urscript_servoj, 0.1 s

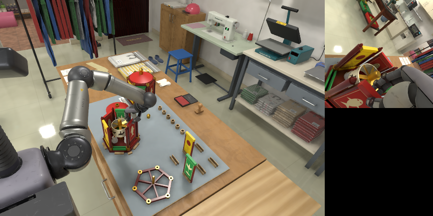R joints 121 17 -74 107 -91 89 32, 307 -463 197, 3 -2 -100, 89 46 2, 7, tips 12 28 105, 20 48 105, 5 49 106, -8 36 47. Torso joints 831. Base. Camera -423 -147 931, 64 -44 -63, -53 -84 5
servoj([2.1201, 0.2976, -1.2867, 1.8699, -1.5806, 1.5570, 0.5636])
rq_move(232)
set_thumb([0.012, 0.028, 0.105])
set_index([0.020, 0.048, 0.105])
set_middle([0.005, 0.049, 0.106])
set_ring([-0.008, 0.036, 0.047])
set_torso([0.831])
set_base([0.000, 0.000, 0.0000])

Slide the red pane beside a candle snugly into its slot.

servoj([2.1100, 0.3079, -1.2712, 1.8678, -1.5701, 1.5474, 0.5535])
rq_move(255)
set_thumb([0.014, 0.042, 0.100])
set_index([0.019, 0.042, 0.103])
set_middle([0.005, 0.043, 0.103])
set_ring([-0.008, 0.035, 0.048])
